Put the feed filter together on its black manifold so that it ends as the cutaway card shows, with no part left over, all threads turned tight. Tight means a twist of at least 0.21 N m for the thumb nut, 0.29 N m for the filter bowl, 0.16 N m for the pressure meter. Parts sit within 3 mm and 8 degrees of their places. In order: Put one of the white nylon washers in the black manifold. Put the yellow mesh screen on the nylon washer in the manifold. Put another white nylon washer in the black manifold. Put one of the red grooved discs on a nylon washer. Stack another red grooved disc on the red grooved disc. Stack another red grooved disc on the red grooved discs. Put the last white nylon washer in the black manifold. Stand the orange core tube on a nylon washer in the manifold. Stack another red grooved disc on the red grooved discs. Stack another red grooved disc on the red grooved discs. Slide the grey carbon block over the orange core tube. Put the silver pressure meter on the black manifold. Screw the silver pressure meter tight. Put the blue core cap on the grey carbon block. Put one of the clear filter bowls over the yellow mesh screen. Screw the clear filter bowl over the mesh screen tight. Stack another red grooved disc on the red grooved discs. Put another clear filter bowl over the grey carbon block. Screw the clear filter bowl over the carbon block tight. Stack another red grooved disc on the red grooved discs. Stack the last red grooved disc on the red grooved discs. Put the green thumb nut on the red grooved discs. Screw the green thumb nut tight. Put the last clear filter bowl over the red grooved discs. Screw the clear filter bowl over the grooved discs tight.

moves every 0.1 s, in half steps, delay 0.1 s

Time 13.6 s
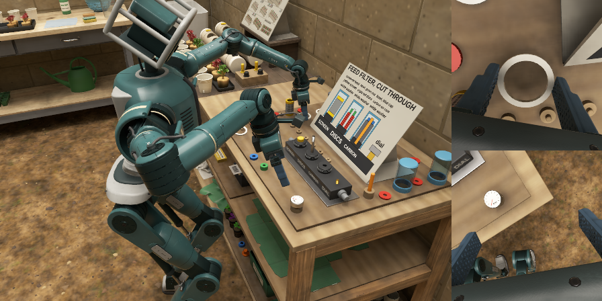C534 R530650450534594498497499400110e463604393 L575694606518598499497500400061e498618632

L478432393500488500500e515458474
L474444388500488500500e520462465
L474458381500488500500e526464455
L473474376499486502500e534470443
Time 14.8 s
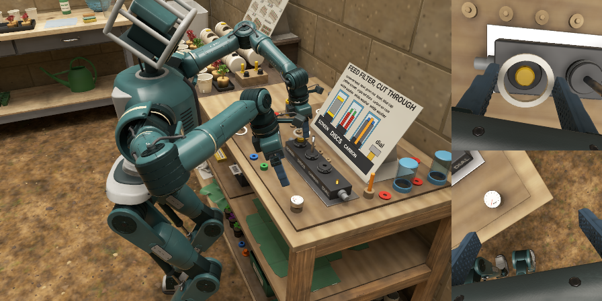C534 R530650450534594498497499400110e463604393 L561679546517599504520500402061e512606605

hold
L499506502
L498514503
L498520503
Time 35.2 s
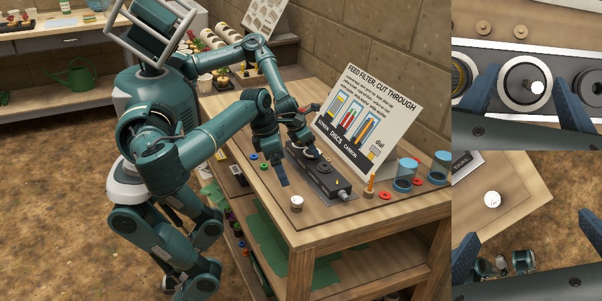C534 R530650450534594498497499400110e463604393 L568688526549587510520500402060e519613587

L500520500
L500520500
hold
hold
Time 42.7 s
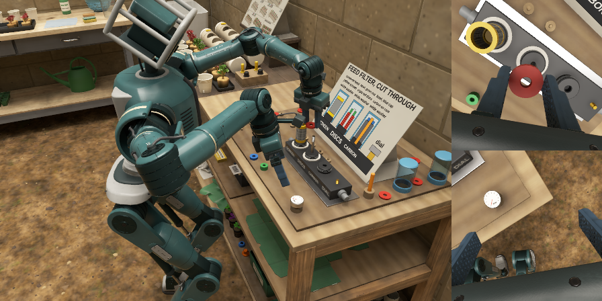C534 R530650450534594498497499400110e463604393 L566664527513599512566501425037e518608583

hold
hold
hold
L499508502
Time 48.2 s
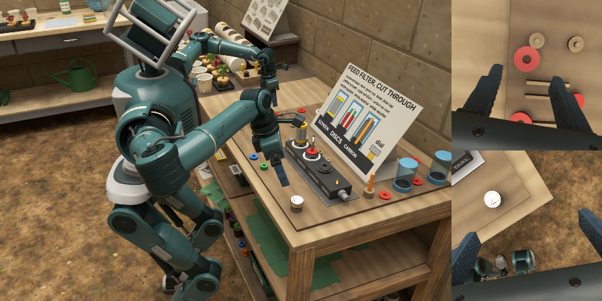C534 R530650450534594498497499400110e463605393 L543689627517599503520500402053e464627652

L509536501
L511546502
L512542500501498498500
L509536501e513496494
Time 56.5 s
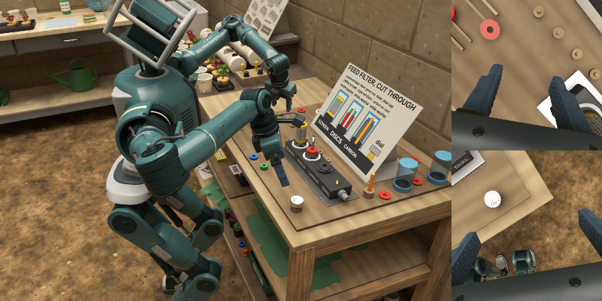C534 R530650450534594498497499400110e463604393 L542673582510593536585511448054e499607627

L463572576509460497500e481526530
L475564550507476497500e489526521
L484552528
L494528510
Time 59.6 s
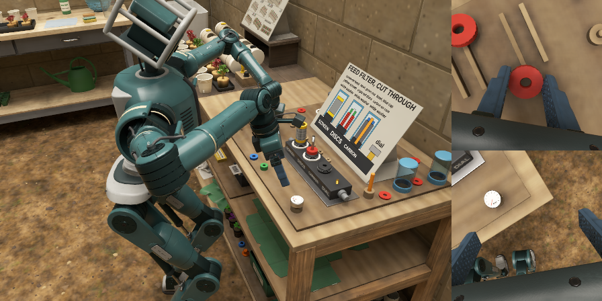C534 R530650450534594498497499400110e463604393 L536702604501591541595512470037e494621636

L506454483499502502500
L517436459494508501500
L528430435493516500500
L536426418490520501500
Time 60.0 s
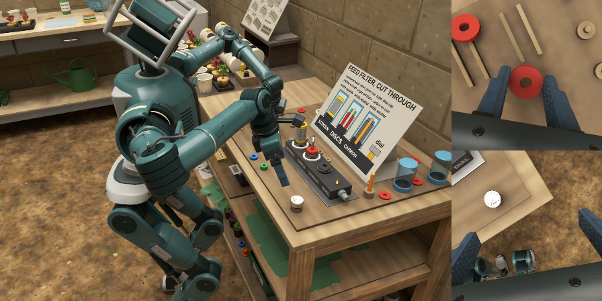C534 R530650450534594498497499400110e463604393 L540690596503592538593511464037e496617633

L536424414490520501500e533458452
L540424409490520501500
L539426406490520501500
L540434404489520502500
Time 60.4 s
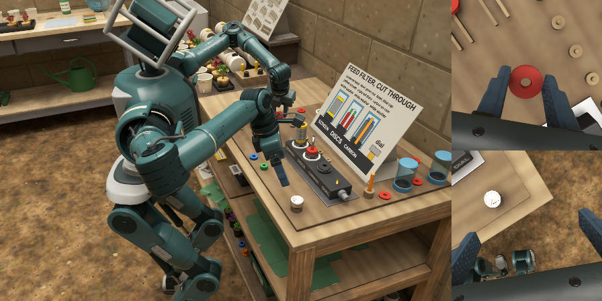C534 R530650450534594498497499400110e463604393 L546676579507594532587510452037e503609622

L542440398487522501500
L542452394488520500500
L544460391490520501500
L546472387490520501500
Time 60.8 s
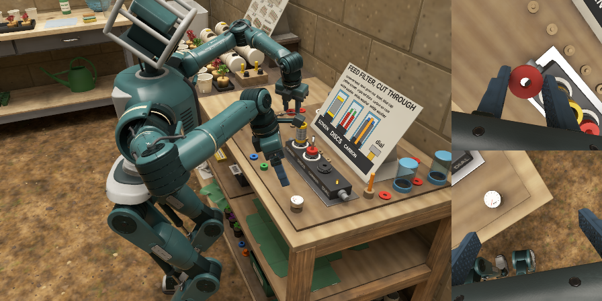C534 R530650450534594498497499400110e463604393 L555664558510597523579506439037e511605607

L546484387490520501500
L544496391489520498500
L539506402489518498500
L528520430493512500500
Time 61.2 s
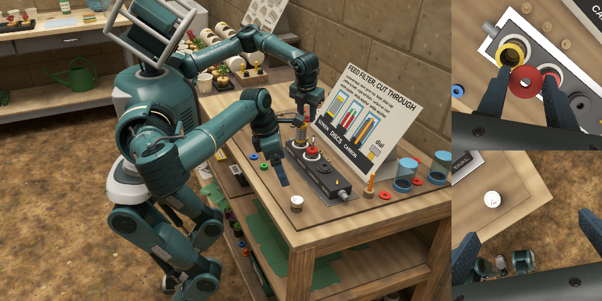C534 R530650450534594498497499400110e463604393 L564661534512598514569502428037e517607588

L518530461
L510524485
L503510495499500497500
L500500500
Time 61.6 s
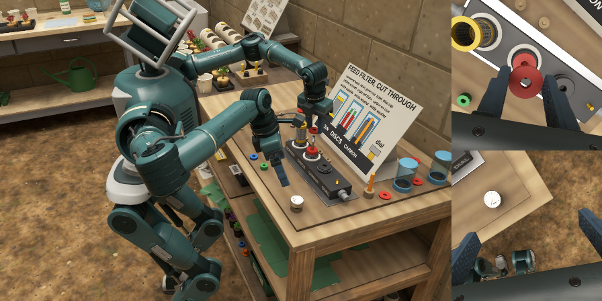C534 R530650450534594498497499400110e463604393 L567666526512599512566501425037e519610583

hold
hold
hold
L500508500
L500516500
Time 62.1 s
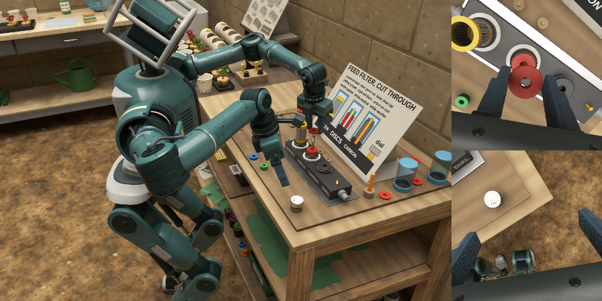C534 R530650450534594498497499400110e463604393 L567666526513598512566500425037e519610583

L501520503
L501520503
L500524500
L498528499
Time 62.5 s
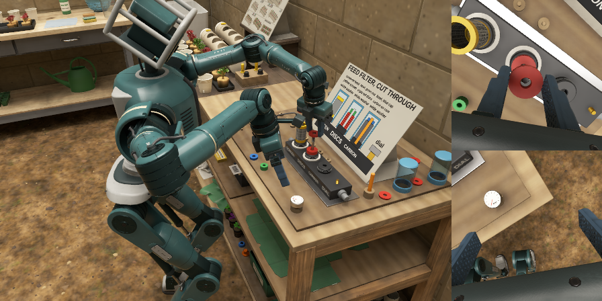C534 R530650450534594498497499400110e463604393 L567671527513598512566500425037e519612583

L498538499
L500546500
L500546500
L500538500e503514499
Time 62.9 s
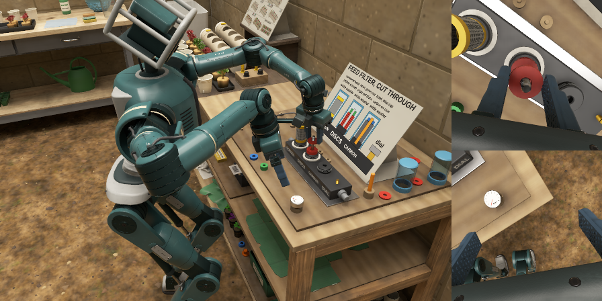C534 R530650450534594498497499400110e463604393 L567679527513598512566500425037e520617583

L500530500e501508498
L500522500
L500512500
hold
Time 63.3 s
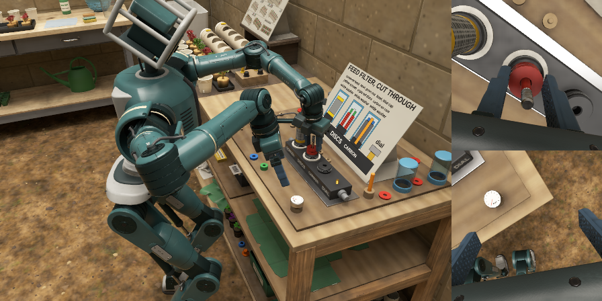C534 R530650450534594498497499400110e463604393 L567684527513598512566500425037e520618583

hold
hold
L500502500500500500513
hold
hold
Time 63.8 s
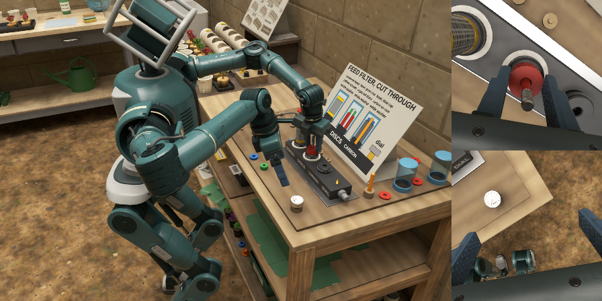C534 R530650450534594498497499400110e463604393 L567684526513598511566500425043e520618583

hold
hold
L500500500
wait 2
L500476500500500500528
L501446503
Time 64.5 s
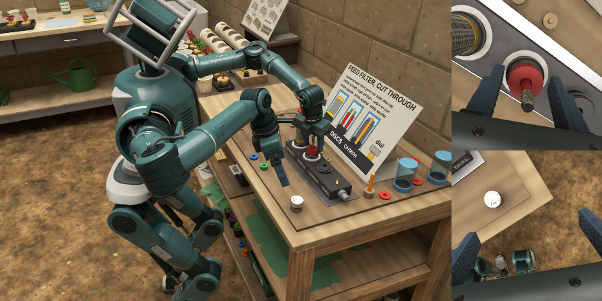C534 R530650450534594498497499400110e463604393 L567684527513598512566500425050e520617583

L501416513
L503402528
L508406558504504498500
L512418584507508493500
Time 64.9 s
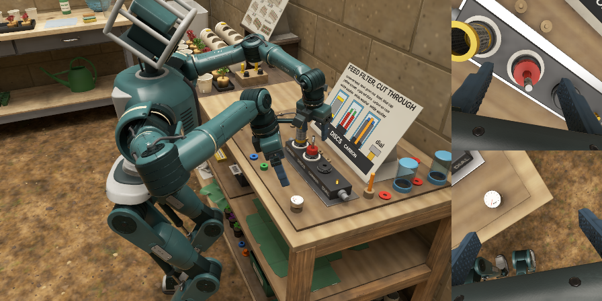C534 R530650450534594498497499400110e463604393 L568666531514598511566500425078e518608588

L516438605506510490500
L515456617506510490500
L516470622509510489500
L516476622509510489500
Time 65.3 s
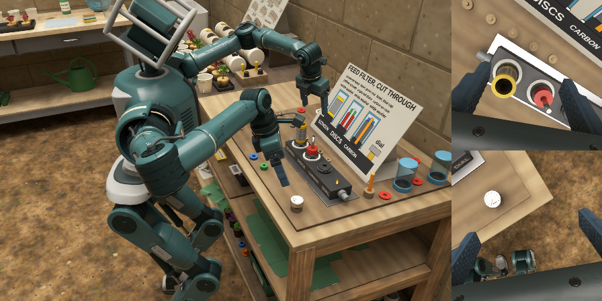C534 R530650450534594498497499400110e463605393 L571654553522596515561499420078e511604606

L518488623509510489500e458498580
L517498625506510490500e455504578
L517510625506510490500
L516520622509510489500
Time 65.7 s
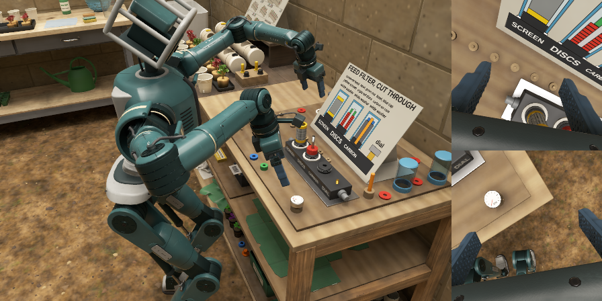C534 R530650450534594498497499400110e463604393 L575652579531593518554499416078e502605623

L517530621509510489500
L517538618508510488500
L522550614508510488500
L526560604508508491500
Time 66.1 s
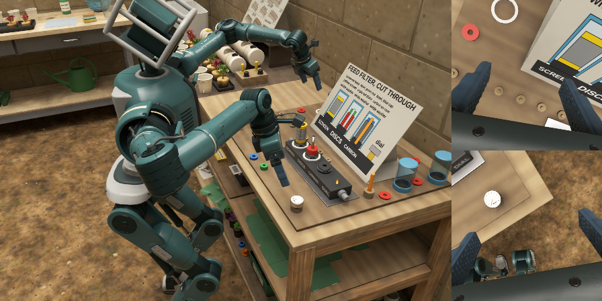C534 R530650450534594498497499400110e463604393 L578659605540589521548499412078e493613635

L536574588506506494500e489532517
L543588570e506532502
L547594549501502498500e526532486
L546590532
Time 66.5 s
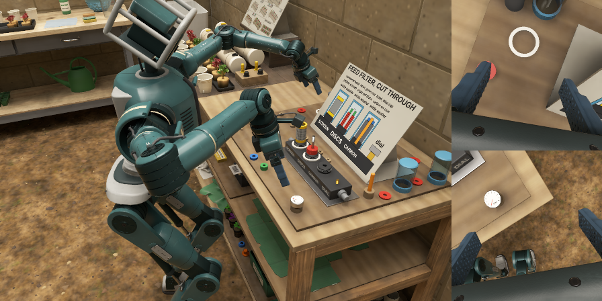C534 R530650450534594498497499400110e463604393 L588678623544587522544501410078e494620636

L537574519
L527552510
L514526504
L504508500
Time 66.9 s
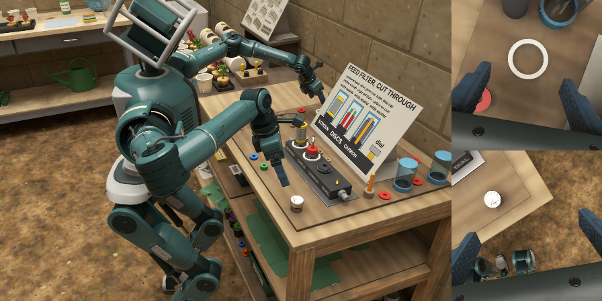C534 R530650450534594498497499400110e463604393 L594689626544587522544501410078e498625632

L501500498
hold
hold
hold
L511516502501494498500
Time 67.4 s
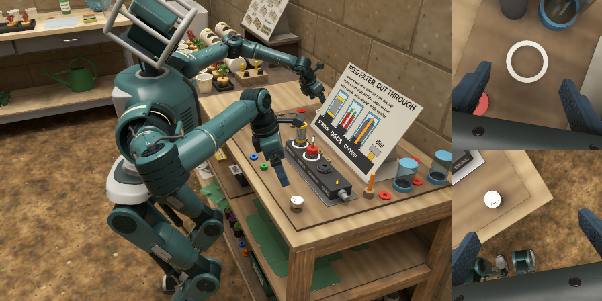C534 R530650450534594498497499400110e463604393 L594690626544587522544501410078e499625632

L520532506499490497500
L522540510498488499500
L522536510500488500500
L519530507501492498500
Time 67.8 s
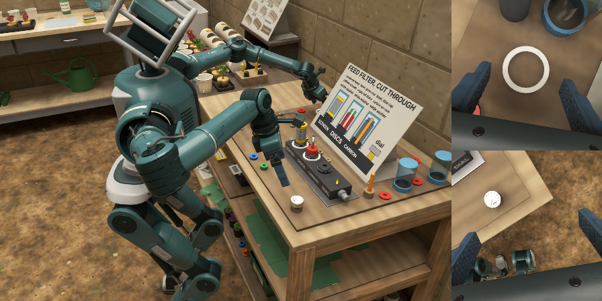C534 R530650450534594498497499400110e463604393 L599698628543587526552500414078e503629627

L515528507
L511524509
L510520506
L507512504
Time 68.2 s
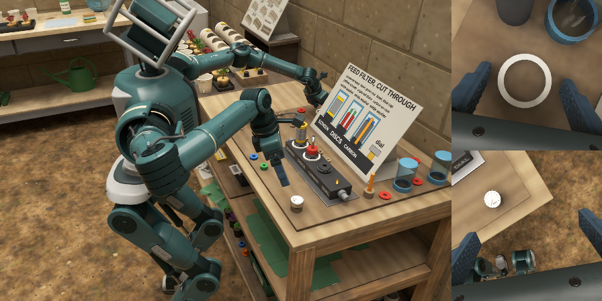C534 R530650450534594498497499400110e463604393 L601702629543586526552500415078e506633624

hold
L500500500
hold
L500500500500500500477
L500500500
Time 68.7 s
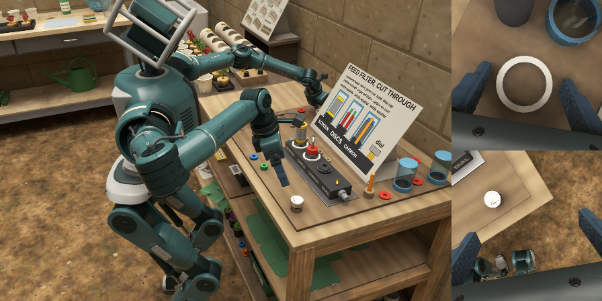C534 R530650450534594498497499400110e463604393 L601703630543586526552500415073e506633624

hold
hold
hold
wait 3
L495476497
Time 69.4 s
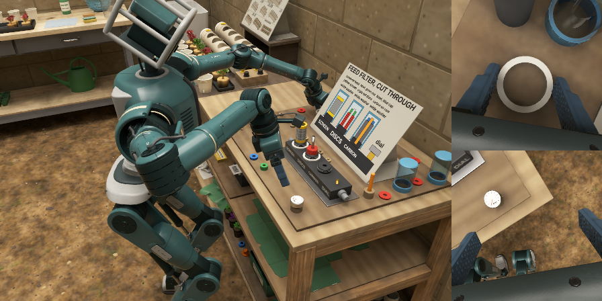C534 R530650450534594498497499400110e463604393 L601703630543586526552500415061e506633624

L488448492
L473420483
L458406473
L448396469e459442538
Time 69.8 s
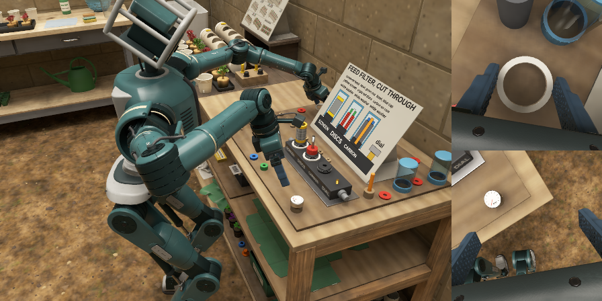C534 R530650450534594498497499400110e463604393 L597691627544586526552500415061e501625630

L446392465e462444530
L448396452
L451408435
L462428411499502502500
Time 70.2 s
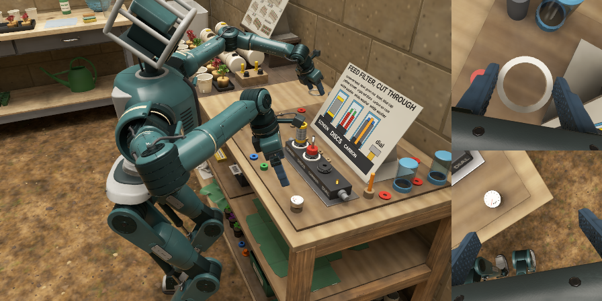C534 R530650450534594498497499400110e463604393 L585667616544586526552500415061e494615635

L472452392499506502500
L482476377499510502500e532472461
L490492372500510500500
L491498370500508500500
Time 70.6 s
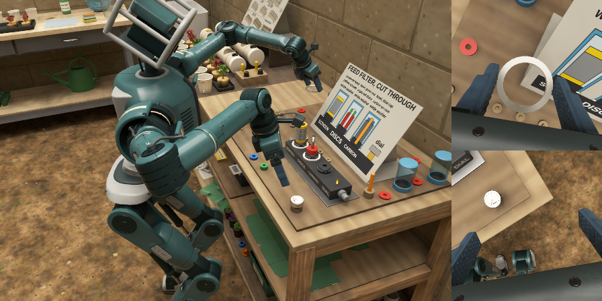C534 R530650450534594498497499400110e463604393 L581660595544586524548500412061e499609628

L492500371500508500500
L493500370499510502500
L492500371499510502500e543484423
L493500370500510500500
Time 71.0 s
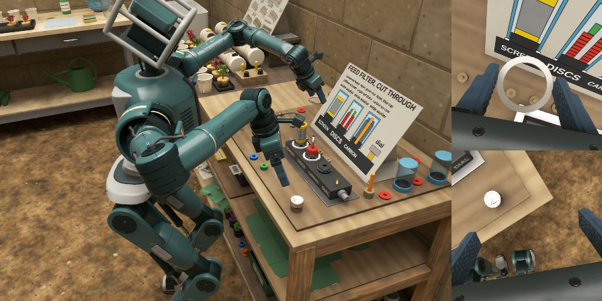C534 R530650450534594498497499400110e463604393 L579660565545587521541500409061e509607613

L492498371500508500500
L492498371500508500500
L494498372498510499500
L493500370498510499500
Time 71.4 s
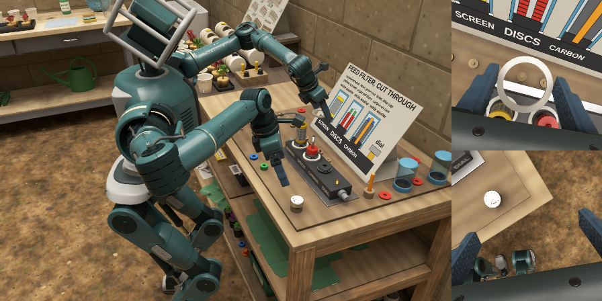C534 R530650450534594498497499400110e463604393 L577659541546587519537500407061e516606594

L492504371498510499500
L493520379500510500500
L493544389500510500500
L494574420e506538428
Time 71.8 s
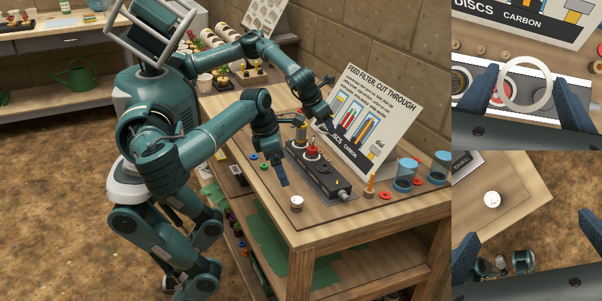C534 R530650450534594498497499400110e463604393 L575662515547587515530500405061e519609572

L497592453e505542451
L499584483
L500560496
L500532500
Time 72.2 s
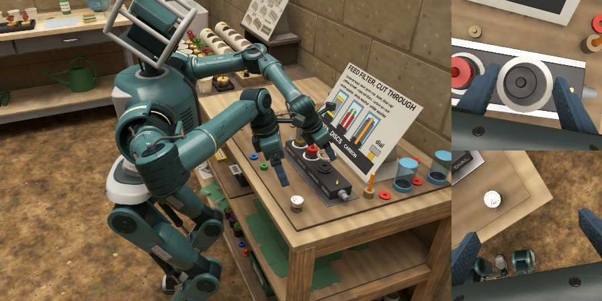C534 R530650450534594498497499400110e463604393 L575679506548587515529500404061e520617566

hold
hold
hold
L499506502
L499514502
